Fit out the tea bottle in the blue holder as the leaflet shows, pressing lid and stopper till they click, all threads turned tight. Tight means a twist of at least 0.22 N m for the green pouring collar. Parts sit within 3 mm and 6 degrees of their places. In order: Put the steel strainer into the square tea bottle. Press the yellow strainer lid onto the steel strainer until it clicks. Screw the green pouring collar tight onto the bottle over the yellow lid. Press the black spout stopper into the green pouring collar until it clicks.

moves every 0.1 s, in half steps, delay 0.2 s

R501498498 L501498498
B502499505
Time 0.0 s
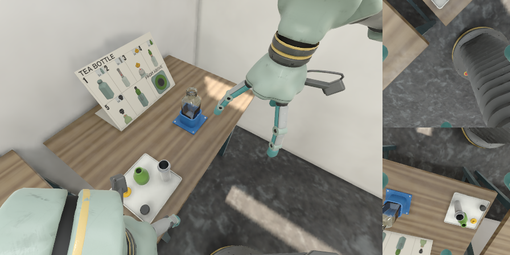C553 R533572313500600500428500431142t500418647i571541647m429541647e601531323 L478592251500600500572500569142t500582647i571459647m429459647e447547189

B508498517
R501498498 B515496533
B522495548
B527494560
B531493567
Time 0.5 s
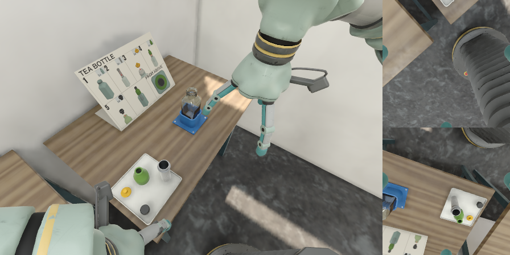C553 R524572313500600500433500426142t500418647i571541647m429541647e593531327 L473592247500600500567500574142t500582647i571459647m429459647e446547185

B532493569
B530493566
B526494559
B521495548
B515497533
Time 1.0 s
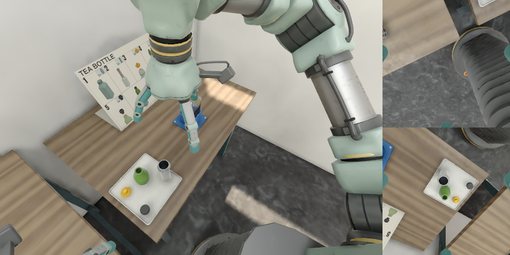C553 R484572310500600500455500411142t500418647i571541647m429541647e545531341 L452593233500600500545500589142t500582647i571459647m429459647e444547164

B508498516
hold
hold
hold
hold
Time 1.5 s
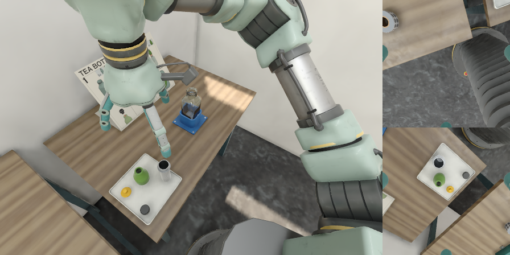C553 R475572307500600500461500408142t500418647i571541647m429541647e534531343 L448592228500600500539500592142t500582647i571459647m429459647e444547159

hold
hold
hold
hold
R504514500500490500500t500502500i499499500m501499500
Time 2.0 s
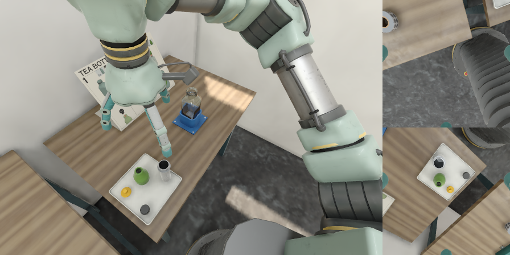C553 R475572307500600500461500408142t500418647i571541647m429541647e533531342 L448592228500600500539500592142t500582647i571459647m429459647e444547159

R505536504500478500500t500510500i492495500m508495500
R503568508500466500500t500512500i490494500m510494500
R503590512502458501500t500510500i491495500m509495500
R505604513500454500500t500507499i491495499m509495499
R505610513500454500500t500506500i491495500m509495500
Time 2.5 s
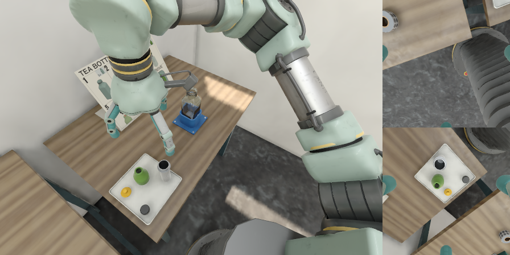C553 R475582309500600500477500403124t500430647i561535647m439535647e534537346 L448592228500600500539500592142t500582647i571459647m429459647e444547159

R506612511499454502500t500505500i491495500m510495500 L503498499
R506612511499454502500t500506500i490494500m510494500
R506612511500452500500t500507500i490494500m510494500
R506612511500452500500t500508500i490494500m510494500
R506604511500452500500t500508500i490494500m510494500
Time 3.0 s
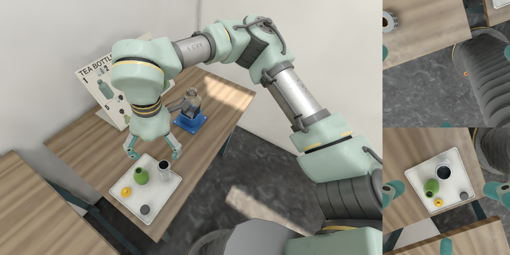C553 R476606312500600500512500401095t500440647i546526647m454526647e534551351 L448592228500600500539500592142t500582647i571459647m429459647e444547159

R505594509500454500500t500508500i496498500m504498500
R504572506500458500500t500508500i496498500m504498500
R504552502502466501500t500509500
R503528499501478503500t500504500i493496499m507496499
Rt500515497i478487493m522487493
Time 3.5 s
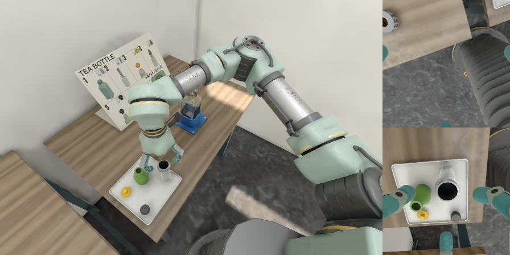C553 R477626314501600500544500410073t500453647i538522647m463522647e534561354 L448592228500600500539500592142t500582647i571459647m429459647e444547159

Rt500504499i496498499m504498499
R503498499500500500500t500500501i507504501m493504501
Rt500495501i512507503
hold
hold
